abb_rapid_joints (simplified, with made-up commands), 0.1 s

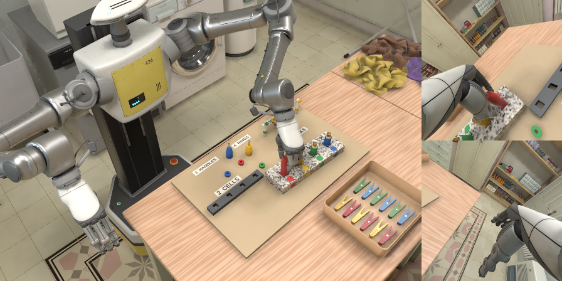R joints 46 96 -19 100 -95 81 -149, 553 -453 249, 0 0 -100, 99 -17 0, 104, tips 9 -10 133, 25 112 135, 7 113 135, -11 113 131. L joints 100 59 -100 110 69 -44 62, 697 119 108, -1 0 -100, -91 41 1, 19, tips 15 -26 134, 17 -76 136, 7 -47 80, -11 -43 71. Torso joints 621. Base. Camera 1128 -572 1076, -51 45 -73, 70 71 -6
T_ROB_R: MoveAbsJ [46.4,95.7,-19.0,100.4,-94.8,81.1,-149.0], v10, fine, tool0;
T_ROB_R: g_MoveTo 103.7;
T_ROB_R: Set_thumb [8.8,-10.0,133.1];
T_ROB_R: Set_index [24.9,112.3,134.9];
T_ROB_R: Set_middle [6.5,112.7,135.3];
T_ROB_R: Set_ring [-11.4,113.1,131.3];
T_ROB_L: MoveAbsJ [100.0,59.0,-100.3,110.3,68.5,-44.5,61.6], v10, fine, tool0;
T_ROB_L: g_MoveTo 19.3;
T_ROB_L: Set_thumb [14.5,-25.8,134.0];
T_ROB_L: Set_index [16.6,-75.6,135.7];
T_ROB_L: Set_middle [6.9,-47.2,79.9];
T_ROB_L: Set_ring [-10.7,-43.5,71.3];
Set_torso [620.6];
Set_base [0.0,0.0,0.0];

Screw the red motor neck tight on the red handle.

T_ROB_R: MoveAbsJ [46.3,95.8,-18.9,100.4,-94.7,81.0,-149.1], v10, fine, tool0;
T_ROB_L: MoveAbsJ [100.5,54.4,-99.7,111.7,61.3,-63.1,92.3], v200, fine, tool0;
T_ROB_L: g_MoveTo 18.7;
T_ROB_L: Set_thumb [14.4,-26.0,134.0];
T_ROB_L: Set_index [16.5,-75.2,135.6];
T_ROB_L: Set_middle [6.9,-47.4,80.3];
T_ROB_L: Set_ring [-10.7,-43.5,71.4];
Set_base [0.0,0.1,0.0];
